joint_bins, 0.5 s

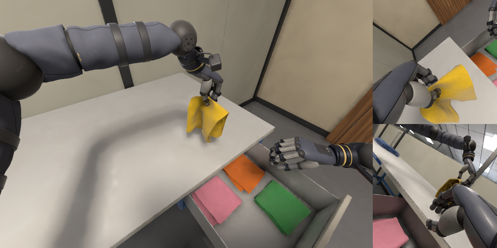R joints -6 111 -33 110 20 61 47, 371 -312 883, 19 61 -77, 23 73 64, 20, tips 15 29 125, 21 64 126, 4 64 125, -12 65 122, -28 67 109. L joints 114 7 -102 75 112 -55 6, 551 -116 1003, -3 5 -100, -49 87 6, 1, tips 17 -45 122, 21 -61 125, 4 -61 125, -13 -56 122, -28 -57 109. Torso joints 571. Base. Head -5 42. Camera 134 -7 1289, 74 -6 -67, -9 -100 0

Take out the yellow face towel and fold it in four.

128 128 127 128 128 128 128 53 128 128 128 128 128 128 128 128 128 128 128 128 128 128 128 128 128 128 128 128 128 128 0 128 128 128 128 128 128 128 128 128 128 128 128 128 128 128 128 128 128 94 128 128
